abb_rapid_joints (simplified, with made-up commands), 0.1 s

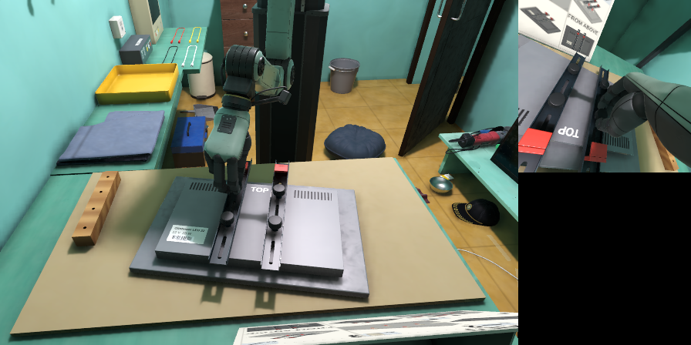R joints 5 3 118 -3 -85 5, 575 -31 108, -1 0 -100, 99 -17 -1, 18, tips 18 38 148, 31 75 150, 7 73 149, -13 50 68. Torso joints 684. Base. Camera 1128 142 595, -76 -16 -62, -20 98 -1
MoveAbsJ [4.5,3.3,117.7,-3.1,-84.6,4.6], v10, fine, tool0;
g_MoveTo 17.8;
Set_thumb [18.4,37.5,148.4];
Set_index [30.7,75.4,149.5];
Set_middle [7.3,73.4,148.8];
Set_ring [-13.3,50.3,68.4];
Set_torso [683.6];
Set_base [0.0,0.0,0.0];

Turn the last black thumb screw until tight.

MoveAbsJ [-1.6,3.9,116.9,-17.0,-87.4,24.5], v600, fine, tool0;
g_MoveTo 2.9;
Set_thumb [22.2,49.6,145.4];
Set_index [29.8,71.4,148.5];
Set_middle [7.3,69.4,147.9];
Set_ring [-13.3,52.3,67.4];
Set_base [0.1,0.0,0.0];
